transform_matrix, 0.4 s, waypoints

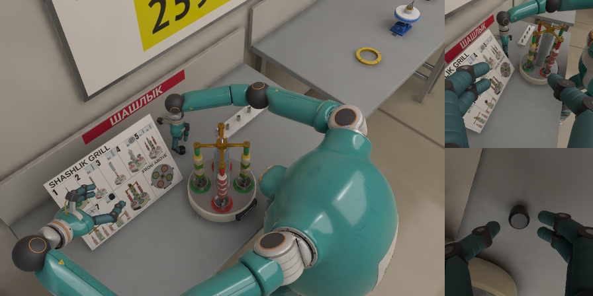R 608 -127 55, 0 0 -100, 28 -96 0, 47, tips 0 -33 145, 12 32 146, -12 31 147. L 472 345 450, 9 -88 -47, -100 -10 0, 73, tips 0 45 146, 12 -44 147, -12 -44 147. Base. Camera -37 625 1334, 31 -51 -80, -86 -51 0
right matrix: 0.960 0.279 0.002 0.608 0.279 -0.960 0.001 -0.127 0.002 0.000 -1.000 0.055; gripper: 0.047; thumb: 0.000 -0.033 0.145; index: 0.012 0.032 0.146; middle: -0.012 0.031 0.147
left matrix: 0.049 -0.995 0.086 0.472 -0.463 -0.099 -0.881 0.345 0.885 0.003 -0.466 0.450; gripper: 0.073; thumb: 0.000 0.045 0.146; index: 0.012 -0.044 0.147; middle: -0.012 -0.044 0.147
base: 0.000 0.000 0.000

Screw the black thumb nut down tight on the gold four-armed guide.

right matrix: 0.961 0.277 0.006 0.607 0.277 -0.961 -0.008 -0.128 0.003 0.009 -1.000 0.026; gripper: 0.043; thumb: 0.000 -0.032 0.145; index: 0.012 0.031 0.146; middle: -0.012 0.030 0.147
left matrix: 0.048 -0.995 0.087 0.472 -0.463 -0.099 -0.881 0.346 0.885 0.002 -0.466 0.451; thumb: 0.000 0.046 0.146; index: 0.012 -0.045 0.147; middle: -0.012 -0.045 0.147
